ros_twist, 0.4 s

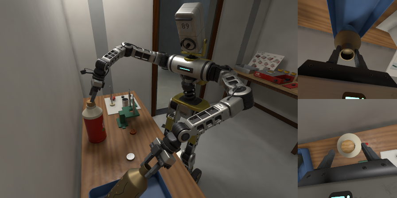R 620 -316 324, 39 -17 -90, -40 -92 0, 84. L 681 218 217, 64 -28 -71, 40 92 0, 41. Base. Camera 951 494 753, -63 -61 -48, -70 71 1

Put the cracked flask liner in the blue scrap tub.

right_twist: {linear: {x: -0.107, y: 0.066, z: 0.089}, angular: {x: 0.00, y: 0.00, z: 0.00}}
right_gripper: {position: 0.084}
left_twist: {linear: {x: -0.064, y: 0.027, z: -0.139}, angular: {x: 0.09, y: 0.21, z: 0.00}}
left_gripper: {position: 0.031}
cmd_vel: {linear: {x: 0.000, y: 0.000}, angular: {z: 0.000}}
